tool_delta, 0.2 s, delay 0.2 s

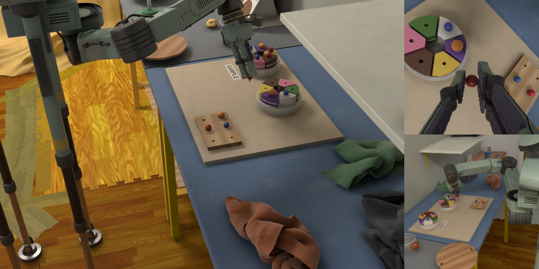R 117 778 1386, 29 84 -46, -53 -26 -81, 17. Base. Camera 911, -2 59 81, 100 3 0

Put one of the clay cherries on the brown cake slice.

R533429505508505487483 B500500500
